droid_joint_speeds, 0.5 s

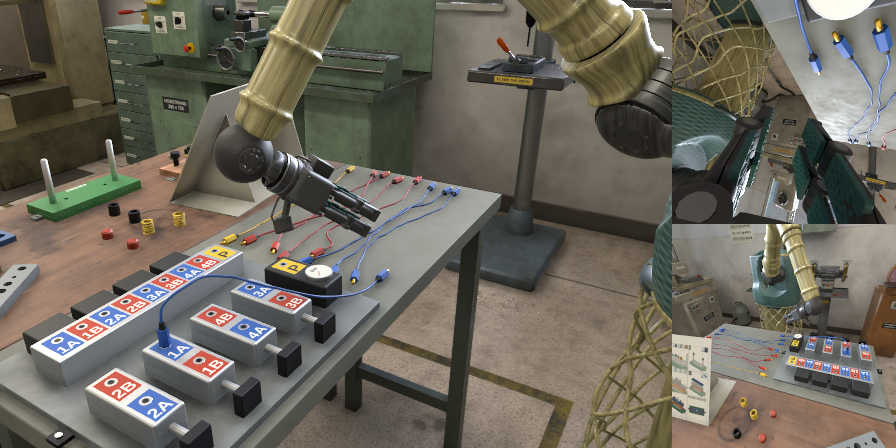R joints 145 26 -19 108 -17 -86 -1, 450 -492 154, -78 22 -58, -27 -96 -1, 32. Torso joints 635. Camera 1036 171 548, -57 -71 -42, -77 63 -1

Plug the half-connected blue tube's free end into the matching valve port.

[-0.08, -0.13, 0.12, 0.22, -0.46, 0.14, -0.20, 0.72, 0.001]
